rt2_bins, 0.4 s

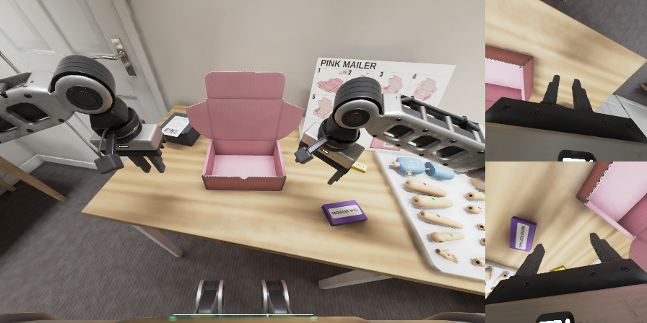R 390 -193 911, 17 -7 -98, 71 71 7, 88. L 371 219 940, 11 0 -99, 0 100 0, 26. Base. Head 0 49. Camera 118 0 1248, 66 0 -75, 0 -100 0

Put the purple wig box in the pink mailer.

0 100 94 127 140 151 42 51 109 152 135 127 145 129 196 128 128 128 128 128
